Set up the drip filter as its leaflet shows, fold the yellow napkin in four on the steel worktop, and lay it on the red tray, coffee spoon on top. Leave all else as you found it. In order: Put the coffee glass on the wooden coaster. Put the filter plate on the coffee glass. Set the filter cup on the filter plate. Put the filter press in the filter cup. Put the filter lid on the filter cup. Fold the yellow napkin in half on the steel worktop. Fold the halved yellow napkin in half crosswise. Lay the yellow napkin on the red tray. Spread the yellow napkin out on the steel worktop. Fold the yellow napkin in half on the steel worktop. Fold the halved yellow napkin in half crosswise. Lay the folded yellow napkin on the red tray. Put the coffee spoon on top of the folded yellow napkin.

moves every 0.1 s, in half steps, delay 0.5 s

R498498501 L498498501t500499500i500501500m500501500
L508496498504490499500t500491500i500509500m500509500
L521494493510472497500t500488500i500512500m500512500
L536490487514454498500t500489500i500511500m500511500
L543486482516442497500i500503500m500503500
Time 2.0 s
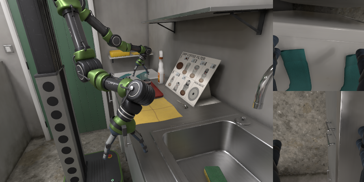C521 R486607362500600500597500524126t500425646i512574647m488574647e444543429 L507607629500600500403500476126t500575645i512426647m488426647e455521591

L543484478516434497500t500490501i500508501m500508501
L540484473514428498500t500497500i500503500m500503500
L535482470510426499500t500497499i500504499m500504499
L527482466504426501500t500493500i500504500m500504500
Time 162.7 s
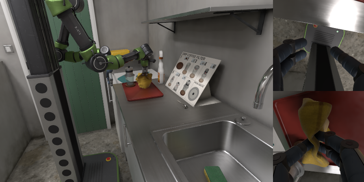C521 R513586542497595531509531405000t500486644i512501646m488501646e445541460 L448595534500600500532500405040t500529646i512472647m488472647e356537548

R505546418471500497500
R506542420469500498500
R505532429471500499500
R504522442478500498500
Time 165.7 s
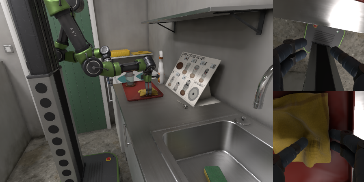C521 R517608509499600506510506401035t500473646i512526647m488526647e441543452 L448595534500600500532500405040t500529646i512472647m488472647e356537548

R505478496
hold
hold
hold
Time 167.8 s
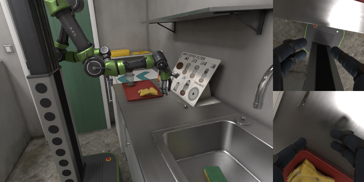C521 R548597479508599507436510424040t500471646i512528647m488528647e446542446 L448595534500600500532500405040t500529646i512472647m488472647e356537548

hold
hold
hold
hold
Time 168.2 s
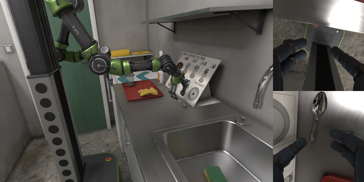C521 R564601466513599507411515457040t500470646i512528647m488528647e456539445 L448595534500600500532500405040t500529646i512472647m488472647e356537548

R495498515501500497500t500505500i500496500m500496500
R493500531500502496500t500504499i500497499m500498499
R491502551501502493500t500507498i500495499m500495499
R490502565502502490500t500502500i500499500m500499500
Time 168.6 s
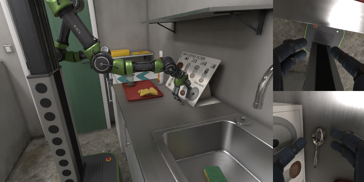C521 R567602465514599506409516463040t500470646i512528647m488528647e457538445 L448595534500600500532500405040t500529646i512472647m488472647e356537548

R490502565502502490500t500504499i500497500m500497500
R492502553503502492500t500499501i500500501m500499501
R494500533
R496500517i500501500
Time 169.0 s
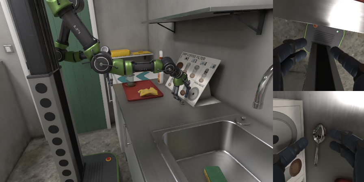C521 R566602469516598506409517464033t500475645i512524646m488525646e456538446 L448595534500600500532500405040t500529646i512472647m488472647e356537548

hold
hold
hold
R498514501498500501500t500502500i500499500m500498500
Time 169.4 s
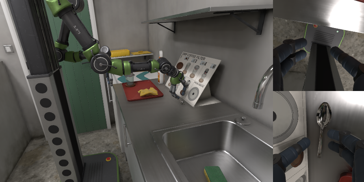C521 R565603478521598508409522465030t500476645i512523647m488524647e454539449 L448595534500600500532500405040t500529646i512472647m488472647e356537548

R500528500499500503500t500506498i500496499m500496499
R501538502t500502500i500499500m500498500
R500536500t500505499i500496499m500496499
R497526499t500500501i500499500m500499500
Rt500499500
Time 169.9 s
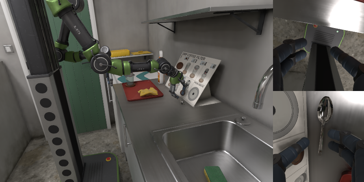C521 R565603479521597508409522465031t500476646i512524647m488524647e454539449 L448595534500600500532500405040t500529646i512472647m488472647e356537548

hold
hold
hold
hold
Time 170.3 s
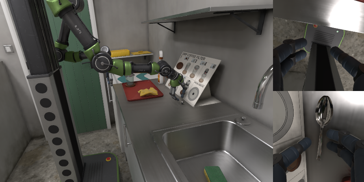C521 R565609479520598508409521465023t500480645i512521646m488520646e456538450 L448595534500600500532500405040t500529646i512472647m488472647e356537548

R500500500t500504500i500496500m500496500
R500502500
Rm500496500
Rt500504500i500496500m500495500
R498500501t500504500i500496500
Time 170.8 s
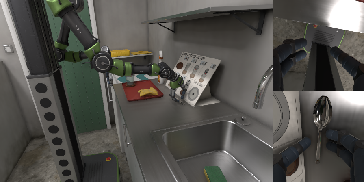C521 R565610479520598508409521465025t500478645i512521646m488520646e456538450 L448595534500600500532500405040t500529646i512472647m488472647e356537548

Rt500504500m500495500
Rt500504500i500496500m500495500
Rt500504500i500496500m500495500
Rt500504500m500495500
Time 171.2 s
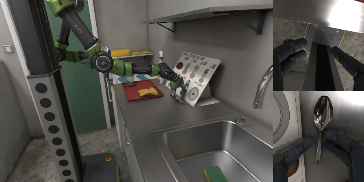C521 R565611479520598508409521465017t500483645i512517646m488516646e457538450 L448595534500600500532500405040t500529646i512472647m488472647e356537548

Rt500504500i500496500m500495500
Rt500504500i500496500m500495500
Rt500499500i500496500m500500499
Rt500503499i500499500m500498499
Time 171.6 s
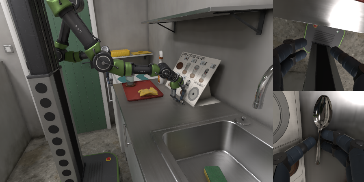C521 R565611479520598508409521465008t500487645i512513646m488511647e457538450 L448595534500600500532500405040t500529646i512472647m488472647e356537548

R497498499t500504498i500499499m500497498
R497486499t500505498i500499499m500497499
R493470499i500498498
R486450504i500497499m500497499
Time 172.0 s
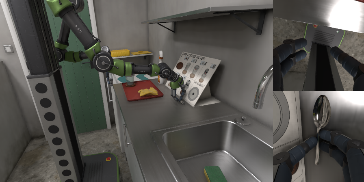C521 R565611479520598508409521465002t500490646i512510647m488507647e457538450 L448595534500600500532500405040t500529646i512472647m488472647e356537548

R475438508500498500500
R461438521496490502500i500499500
R449448534495478504500m500499500
R438468550493466505500
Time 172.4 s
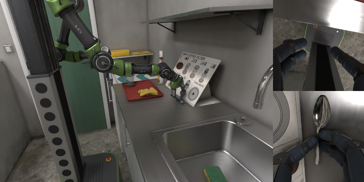C521 R565609479520598508409521465000t500492644i512509646m488505646e456538450 L448595534500600500532500405040t500529646i512472647m488472647e356537548

R433482558492458508500
R429494564492454508500
R427498569492452508500
R425500570492452508500
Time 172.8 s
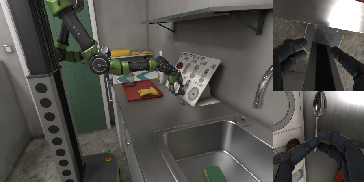C521 R561601481519598507410521462000t500493644i512508646m488505646e452540449 L448595534500600500532500405040t500529646i512472647m488472647e356537548

R423502571492452508500
R425500570492452508500
R425502570490452508500
R425500570490452508500
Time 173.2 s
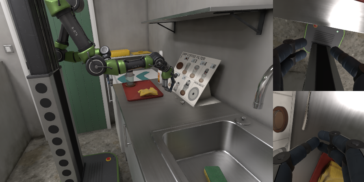C521 R549598492513599506422515439000t500493644i512507646m488504646e446542450 L448595534500600500532500405040t500529646i512472647m488472647e356537548

R426500572492452508500
R424500573493452509500
R427502569493452509500
R434502560492458508500
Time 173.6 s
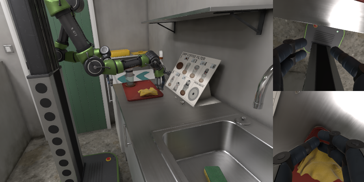C521 R538598502508600505439509422000t500493644i512507646m488504646e443543452 L448595534500600500532500405040t500529646i512472647m488472647e356537548

R446500548494466507500
R465498530497478503500
hold
hold
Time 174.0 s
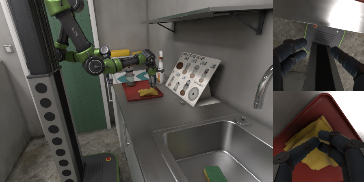C521 R525599515502600501465501406000t500493644i512507646m488504646e442543455 L448595534500600500532500405040t500529646i512472647m488472647e356537548

hold
hold
R511500485502510499500t500499500i500501500m500501500
R528500469504520498500t500493501i500506501m500507501
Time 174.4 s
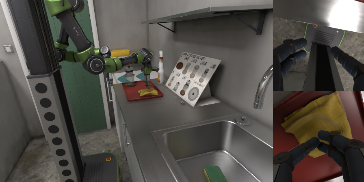C521 R518599522500600498480498402000t500493644i512507646m488504646e442542458 L448595534500600500532500405040t500529646i512472647m488472647e356537548

R550500444507534495500t500486502i500512501m500515501
R570498423508544492500t500485502i500513501m500516501
R583498409510554492500m500512500
R591498401511558489500t500495500
R594500398511560489500
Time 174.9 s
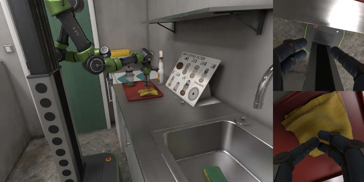C521 R518599521500600498479498402000t500493644i512508646m488504646e442542458 L448595534500600500532500405040t500529646i512472647m488472647e356537548

R594502398511562489500
R595502400511562489500
R598506403511562489500
R599510411511560489500
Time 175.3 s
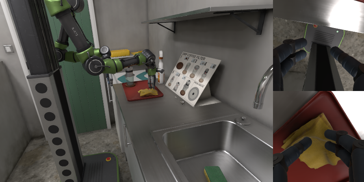C521 R530599509504600503454504411026t500478646i512520647m488520647e443543453 L448595534500600500532500405040t500529646i512472647m488472647e356537548

R598516422509558490500
R581518440508548492500
R563516459506536493500
R536510478
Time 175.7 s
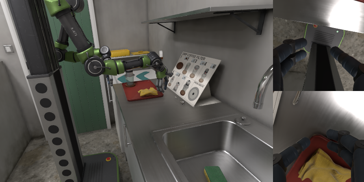C521 R546599492511599507427512433028t500477646i512522647m488522647e446542450 L448595534500600500532500405040t500529646i512472647m488472647e356537548

hold
hold
hold
R497498499
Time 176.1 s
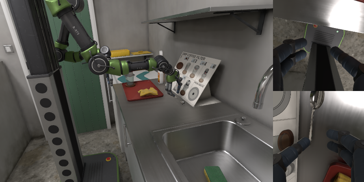C521 R561602481517598508412518456028t500477646i512522647m488522647e452540449 L448595534500600500532500405040t500529646i512472647m488472647e356537548

hold
R495502498498500505500t500492500i500508500m500508500
R490506498494500516500t500491500i500509500m500509500
R488512496490498524500
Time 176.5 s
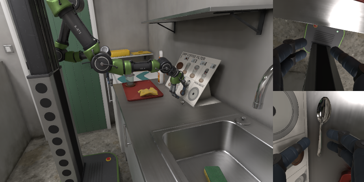C521 R565603478519598508409521464028t500477646i512522647m488522647e455538449 L448595534500600500532500405040t500529646i512472647m488472647e356537548

R485516495488498529500
R487520495490498524500
R490524496494500516500
R493526499
